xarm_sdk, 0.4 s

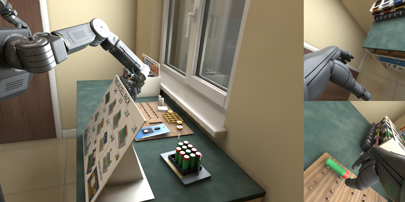R 587 -354 53, -1 0 -100, 83 56 -1, 15, tips 13 20 105, 13 58 105, 5 37 62, -8 34 56, -18 33 50. L 447 229 347, 0 0 -100, -100 0 0, 81, tips 13 10 103, 18 -89 104, 3 -90 105, -11 -90 102, -24 -88 86. Base. Camera -478 -746 500, 90 24 -38, 28 -96 6
right.set_servo_cartesian([586.6, -354.4, 52.9, -179.6, -0.3, 124.2])
right.set_gripper_position(155)
right.move_thumb(12.7, 20.3, 104.6)
right.move_index(13.1, 58.3, 105.0)
right.move_middle(5.4, 36.8, 62.3)
right.move_ring(-8.2, 34.0, 55.6)
right.move_little(-18.0, 32.8, 49.9)
left.set_servo_cartesian([446.8, 229.0, 347.4, 179.9, 0.0, -89.9])
left.set_gripper_position(850)
left.move_thumb(12.6, 10.3, 103.3)
left.move_index(17.8, -89.1, 104.2)
left.move_middle(3.4, -89.6, 105.2)
left.move_ring(-10.6, -90.1, 102.1)
left.move_little(-23.7, -87.9, 85.7)
base.move(0.0, 0.0, 0.0)

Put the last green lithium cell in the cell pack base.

right.set_servo_cartesian([593.3, -349.6, 47.6, -180.0, -0.1, 124.1])
right.move_thumb(12.7, 20.9, 103.9)
right.move_middle(5.4, 36.8, 62.4)
right.move_ring(-8.2, 34.0, 55.8)
right.move_little(-18.2, 32.7, 49.6)
left.set_servo_cartesian([446.6, 228.7, 347.6, 179.9, 0.0, -90.0])
base.move(0.1, 0.0, 0.0)
